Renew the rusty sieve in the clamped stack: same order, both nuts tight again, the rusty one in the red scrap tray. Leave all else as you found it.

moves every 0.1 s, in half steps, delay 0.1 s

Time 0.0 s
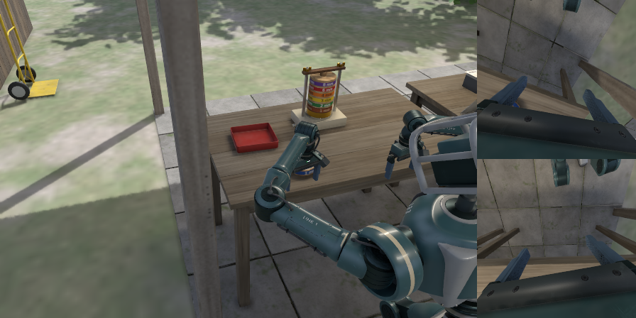C536 R643717524499600501411500455110e717674515 L552717508500600500410500456110e517678443

hold
R500494500 L500494500
R500480500e500482500 L500480500e500482500
R500464500e500464500 L500464500e500464500
R500456500e500456500 L500454500e500456500
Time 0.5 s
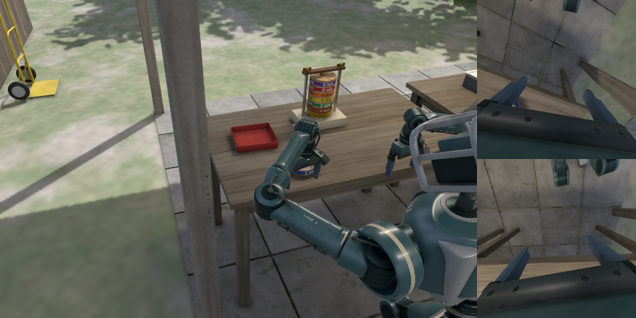C536 R643713524499600501411500455110e717670515 L552712508500600500410500456110e517674443

R500454500e500456500 L500454500e500456500
R500458500e500458500 L500458500e500458500
R500470500e500464500 L500470500e499464499
R500488500 L500488500
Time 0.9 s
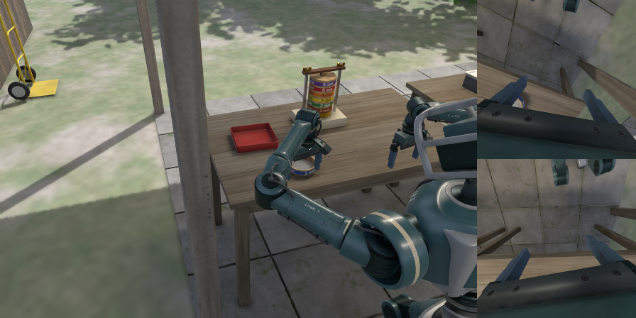C536 R643704524499600501411500455110e717663515 L552704508500600500410500456110e517667443

hold
hold
hold
hold
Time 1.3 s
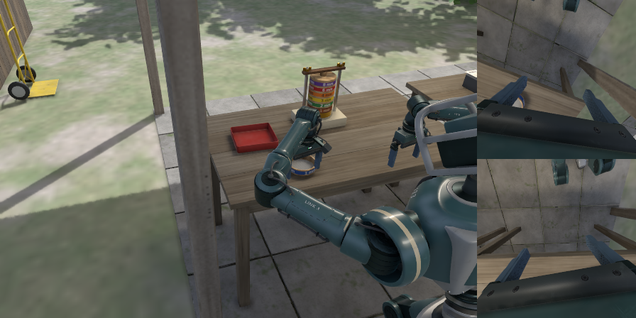C536 R643704524499600501411500455110e717661515 L551703508500600500410500456110e517665443

R477478495500500500460 L512472490500500500460e501470496
R453454489500500500460 L525442479500500500460e504446493
R437438485500500500460 L534420472500500500460e510432490
R430432484500500500460 L541412468500500500460e515424487
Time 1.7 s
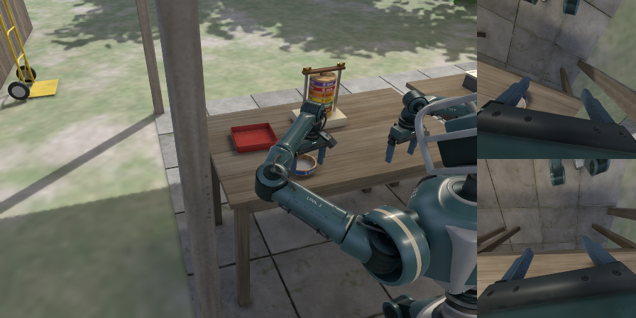C536 R634695522499600500411500455087e708655518 L556693504500600500410500456092e518655441

R427428484 L543406466500500500465e521418484
R426426483 L541406465e525420482
R423426483499500499500e418442494 L537418469499498499500e525430482
R425430484e422434484 L529434478e524442484
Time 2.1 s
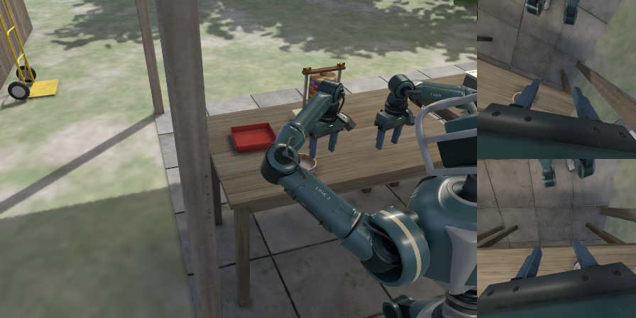C536 R618679518500600500411500455056e690644519 L565673497500600500411500455057e523638437

R434438485e433442478 L517462488e515466490
R449450487e450450475 Le505488494
R472472495e473468482
R490492499
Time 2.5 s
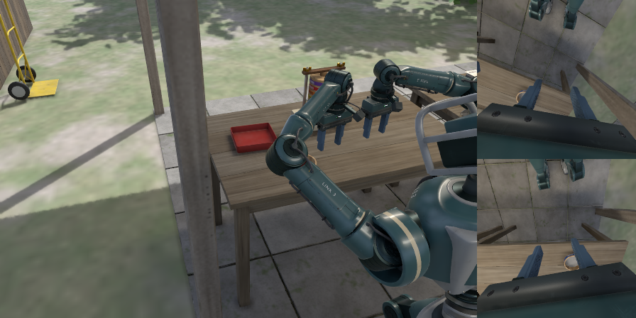C536 R607668515500600500411500455056e680635515 L567668495500600500411500455057e525633436

hold
hold
hold
hold
B499502499
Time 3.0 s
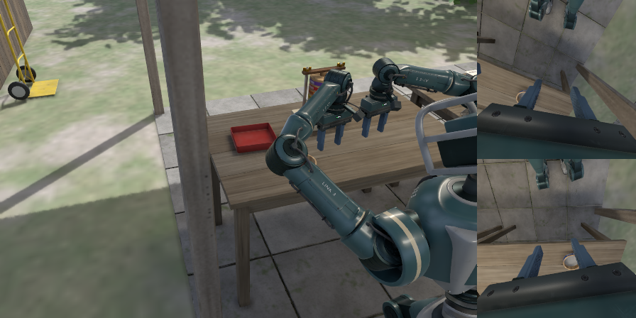C536 R606668515500600500411500455056e679633514 L567668495500600500411500455057e525633436

B498504497
B497505496
B496506496
B495508495
